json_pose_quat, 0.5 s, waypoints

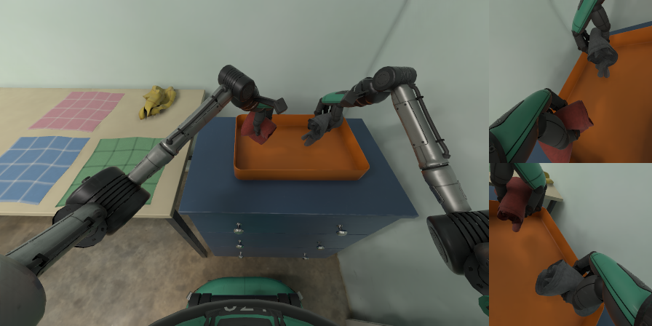R 600 -259 890, -1 0 -100, 87 49 -1, 15, tips 15 32 125, 21 62 126, 4 61 125, -13 57 122, -28 57 109. L 579 -55 889, 0 0 -100, -81 58 0, 13, tips 14 -28 125, 21 -57 126, 4 -56 126, -13 -52 123, -28 -52 109. Base. Head 0 45. Camera 136 0 1285, 61 0 -79, 0 -100 0
{"right": {"position": [0.600, -0.259, 0.890], "rotation": [0.003, -0.505, -0.863, 0.003], "gripper": 0.015, "thumb": [0.015, 0.032, 0.125], "index": [0.021, 0.062, 0.126], "middle": [0.004, 0.061, 0.125], "ring": [-0.013, 0.057, 0.122], "little": [-0.028, 0.057, 0.109]}, "left": {"position": [0.579, -0.055, 0.889], "rotation": [0.001, -0.456, 0.890, 0.002], "gripper": 0.013, "thumb": [0.014, -0.028, 0.125], "index": [0.021, -0.057, 0.126], "middle": [0.004, -0.056, 0.126], "ring": [-0.013, -0.052, 0.123], "little": [-0.028, -0.052, 0.109]}, "base": [0.000, 0.000, 0.000], "head": [0.001, 0.786]}

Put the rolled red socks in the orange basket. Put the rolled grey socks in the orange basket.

{"right": {"position": [0.596, -0.259, 0.850], "rotation": [0.022, -0.507, -0.861, 0.027], "gripper": 0.000, "thumb": [0.017, 0.044, 0.121], "index": [0.021, 0.055, 0.123], "middle": [0.004, 0.058, 0.124], "ring": [-0.012, 0.056, 0.121]}, "left": {"position": [0.574, -0.059, 0.845], "rotation": [0.001, -0.457, 0.890, 0.002], "gripper": 0.000, "thumb": [0.016, -0.040, 0.122], "index": [0.020, -0.049, 0.124], "middle": [0.004, -0.053, 0.124], "ring": [-0.012, -0.049, 0.122], "little": [-0.028, -0.051, 0.109]}}
